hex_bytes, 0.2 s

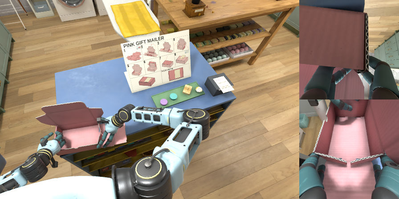R -237 795 322, -68 72 -15, -22 0 98, 112, tips 19 -74 127, 19 76 126, -19 70 129, -19 -69 129. L -438 769 293, -13 59 80, -97 9 -22, 10, tips 19 26 130, 19 0 127, -19 -1 129, -19 26 132. Base. Camera 1627, 2 83 56, 100 -2 0

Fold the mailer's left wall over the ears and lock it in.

800800800800800800000800800800800800800800800800800800800800800800800800800FFF800800800800800800800800800800800800800800800
